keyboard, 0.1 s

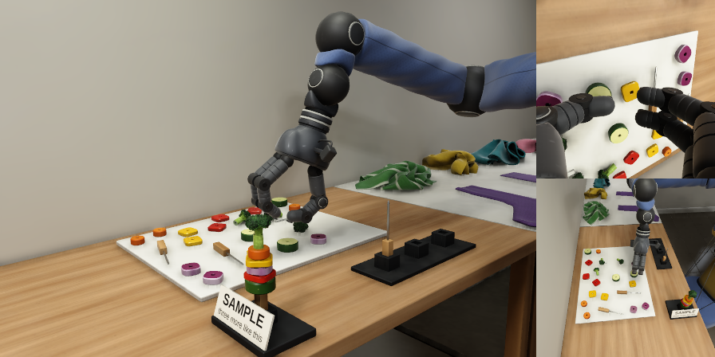R 13 267 870, -37 92 -15, -83 -40 -38, 24, tips 0 -24 159, 15 22 160, -15 23 160. Camera 349, -1 21 98, 100 4 0

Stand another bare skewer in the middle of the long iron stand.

> a10 f1 i2 q2 l2
